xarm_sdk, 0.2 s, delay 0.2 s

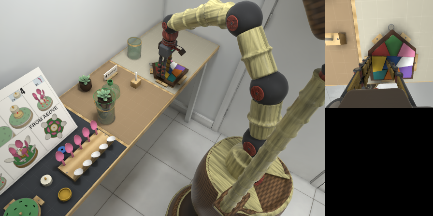R 640 -90 50, 1 0 -100, 27 -96 0, 50. Camera -65 672 950, 44 -49 -76, -66 -75 10
arm.set_servo_cartesian([639.8, -89.9, 50.5, 179.8, -0.3, 15.6])
arm.set_gripper_position(325)

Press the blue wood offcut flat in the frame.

arm.set_servo_cartesian([639.5, -90.1, 57.7, 179.8, -0.4, 15.6])
arm.set_gripper_position(330)
